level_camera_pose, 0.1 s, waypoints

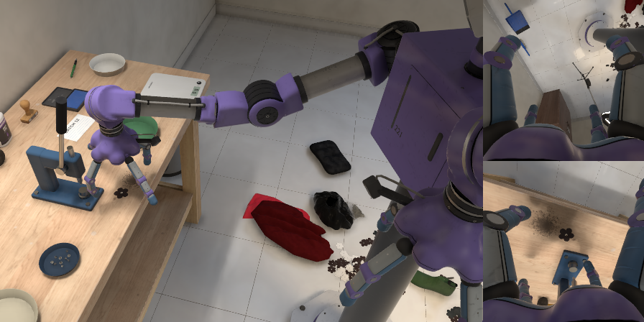R -306 940 872, -2 100 2, -68 0 -73, 156, tips 0 -91 179, 146 0 158, 0 85 179, -146 0 158. L 285 572 334, 0 100 0, -22 0 97, 195, tips 0 110 179, 110 0 179, 0 -110 179, -110 0 179. Camera 1007, 3 70 71, 100 -4 0
R423735468498600502432500427156t500500500i500500500m500500500r500500500 L571643334500600500478500597195t500500500i500500500m500500500r500500500

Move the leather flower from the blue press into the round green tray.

R423737468498600502432500427139t500508500m500489500
